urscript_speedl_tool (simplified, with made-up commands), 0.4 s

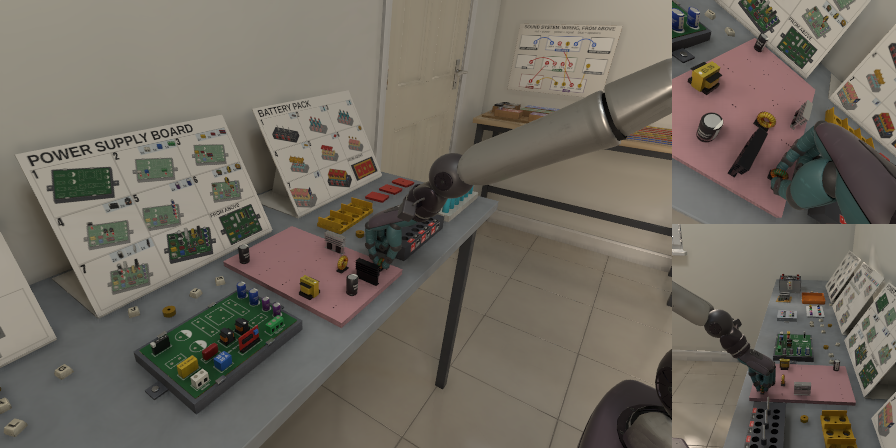R 101 440 705, 0 100 0, -80 0 61, 0, tips 15 37 125, 16 58 125, 6 43 74, -10 40 66, -21 40 59. Base. Camera 1251, 1 45 89, 100 -2 0

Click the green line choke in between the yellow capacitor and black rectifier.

speedl(in_tool([0.018, 0.005, -0.069, 0.00, 0.00, 0.00]), a=5)
rq_move(254)
set_thumb([0.000, 0.015, -0.005])
set_index([0.003, -0.015, -0.003])
set_middle([0.000, 0.000, -0.009])
set_ring([0.000, 0.000, -0.010])
set_little([0.001, 0.000, -0.008])
set_base([0.000, 0.000, 0.000])
